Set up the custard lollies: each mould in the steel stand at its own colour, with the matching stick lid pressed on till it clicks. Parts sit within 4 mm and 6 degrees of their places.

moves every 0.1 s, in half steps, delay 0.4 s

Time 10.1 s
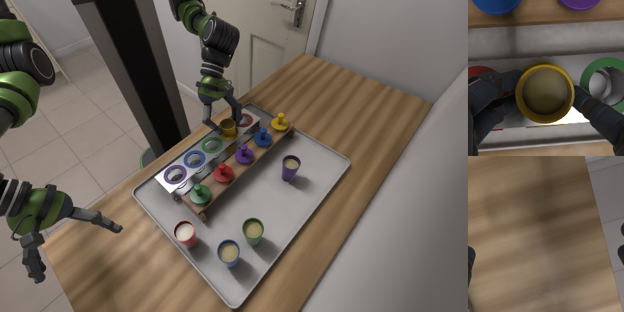C554 R416618280516594469419494442126t500425646i512574647m488574647e371571371 L489622368527590467421501439036t500527645i512473646m488474646e453579476

L498492502t500501500i500499500m500499500
L500486502t500502500i500498500m500498500
L500472502t500503500i500497500m500497500
L506454498t500504500i500496500m500496500
L521440483500498500500t500509500i500492500m500492500
L542434466500496500500
L567442445500494500500t500505500
L589452430500492502500
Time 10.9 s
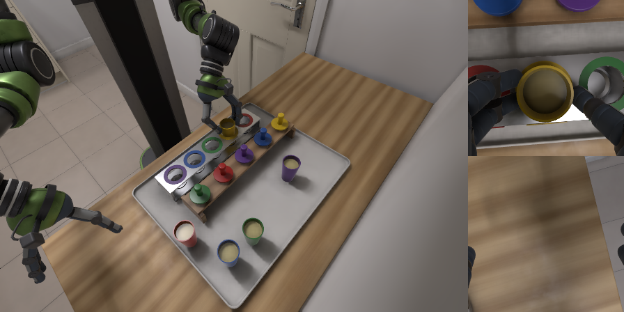C554 R416618280516594469419494442126t500425646i512574647m488574647e371571371 L489619368527590467421501439042t500530645i512470647m488471646e453579475

L600464419500492502500
L604474415500490502500m500499500
L606486415500490502500
L604496415500490500500
L602508417500492500500
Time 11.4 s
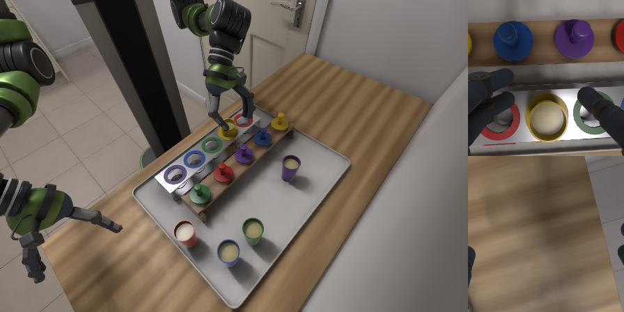C554 R416618280516594469419494442126t500425646i512574647m488574647e371571371 L501608358528591468423501436057t500538645i512463647m488464646e461581458

L596522423500492500500
L573534442
L548538464
L523528483
L510514494
